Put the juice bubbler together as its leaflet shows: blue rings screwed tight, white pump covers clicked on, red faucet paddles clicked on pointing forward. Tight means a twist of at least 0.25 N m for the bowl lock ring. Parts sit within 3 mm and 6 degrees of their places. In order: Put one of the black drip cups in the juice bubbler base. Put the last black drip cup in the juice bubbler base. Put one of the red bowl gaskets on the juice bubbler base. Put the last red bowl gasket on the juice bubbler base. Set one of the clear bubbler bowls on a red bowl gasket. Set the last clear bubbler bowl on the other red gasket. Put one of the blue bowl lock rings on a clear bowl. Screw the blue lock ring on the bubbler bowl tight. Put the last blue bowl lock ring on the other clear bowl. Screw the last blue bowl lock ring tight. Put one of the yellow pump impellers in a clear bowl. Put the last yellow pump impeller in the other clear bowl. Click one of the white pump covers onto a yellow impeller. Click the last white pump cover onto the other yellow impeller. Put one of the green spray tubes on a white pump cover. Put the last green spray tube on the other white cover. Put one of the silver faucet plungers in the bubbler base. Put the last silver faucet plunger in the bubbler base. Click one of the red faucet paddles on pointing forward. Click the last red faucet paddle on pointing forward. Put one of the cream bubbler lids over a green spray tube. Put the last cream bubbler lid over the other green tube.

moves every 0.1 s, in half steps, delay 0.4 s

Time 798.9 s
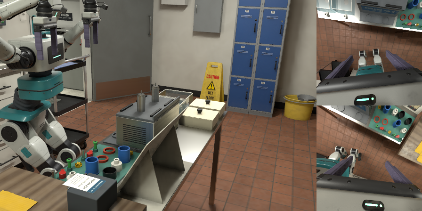C519 R380566603500600500486500401128e316534583 L413563685500600500486500401128e402530751

hold
R500496500 L500494500
R500482500e500482500 L500482500e500482500
R500466500e500464500 L500466500e501466502
R500454500e500456500 L500454500e500456500
R500448500e502452504 L500448500e496454497
R500452500e501454502 L500452500e496456497
R500458500e500458500 L500458500e499458498
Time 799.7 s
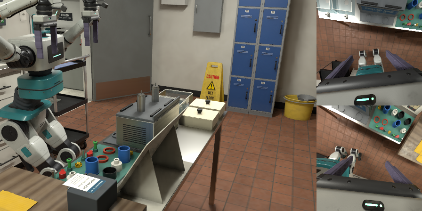C519 R380562603500600500486500401128e316529583 L413559685500600500486500401128e402526751

R500462500e500460500 L500462500e501460502
R500464500e499462498 L500464500e501462502
R500472500e499468494 L500474500e505466504
Re500484496 L500488500e505480504
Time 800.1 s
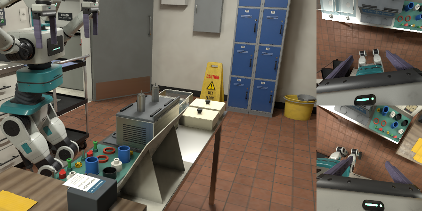C519 R380551603500600500486500401128e316519584 L413548685500600500486500401128e402516750

hold
R500500500
hold
hold
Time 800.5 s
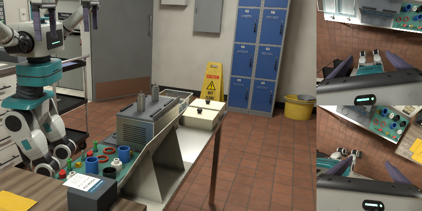C519 R380546603500600500486500401128e316513583 L413543685500600500486500401128e403509751

B501500499
B509500490
B523499473
R504502498 L505502497 B538499456
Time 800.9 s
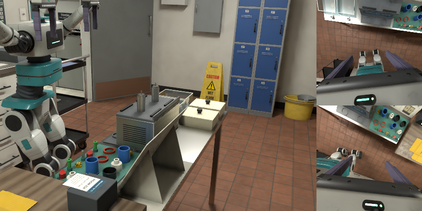C519 R380546603500600500486500401128e316513583 L413543685500600500486500401128e402510751

R504504495 B548498445
B552497440
L499500498 B550497443
B542498452
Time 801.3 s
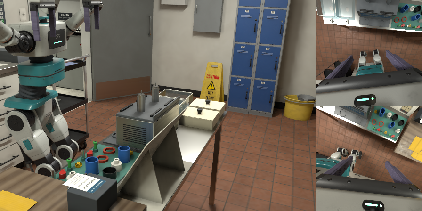C519 R381546596500600500476500403128e316513582 L422543674500600500477500403128e414509743

B528499467
B512500485
R496496504 L494496505 B508500498
R498496504 B518500503
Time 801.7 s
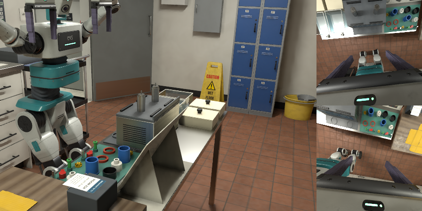C519 R382546584500600500462500407128e315513580 L435543655500600500463500407128e440510722

B534500503
B547500503
B555500504
B557500504
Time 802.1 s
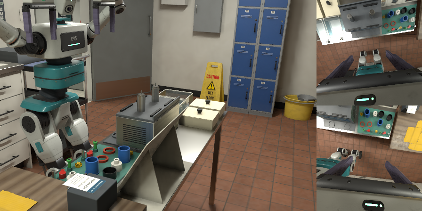C519 R384545582501600499460500408128e319513579 L438542651501600500460500408128e447509717

B554500503
L500500500 B547500502
R497500500 B537500502
B523500502
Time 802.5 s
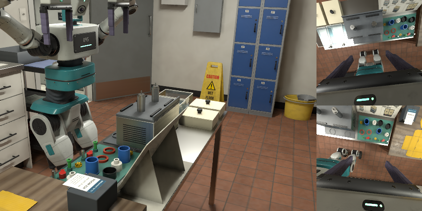C519 R411545571500600500461500408128e341513569 L464543642500600500462500408128e467509709

B508500501
hold
hold
hold
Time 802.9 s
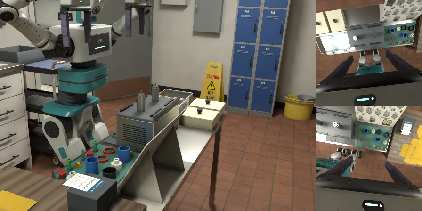C519 R424546565499600500462500408128e357513563 L477543636499600500462500407128e483510703

hold
hold
hold
E502503
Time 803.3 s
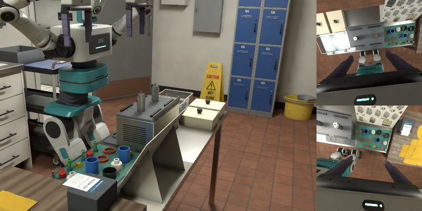C519 R424546566500600500462500408128e357513563 L476543637500600500462500408128e482509703

E517521
E539549
E559574
E565582
